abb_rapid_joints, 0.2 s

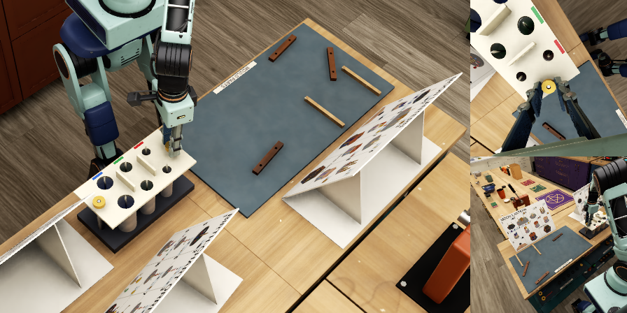R joints -11 31 -43 104 25 55 62, 469 -175 142, 0 0 -100, -97 24 0, 27. Torso joints 406. Base. Camera 1296 -801 1539, -41 42 -81, 62 78 9
MoveAbsJ [-11.3,30.5,-42.7,104.3,24.8,55.2,61.7], vmax, fine, tool0;
g_MoveTo 27.0;
Set_torso [405.7];
Set_base [0.0,0.0,0.0];

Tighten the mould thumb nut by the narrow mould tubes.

MoveAbsJ [-15.9,33.1,-49.2,104.1,29.1,56.9,85.5], vmax, fine, tool0;
g_MoveTo 19.2;
Set_base [-0.1,-0.1,0.0];
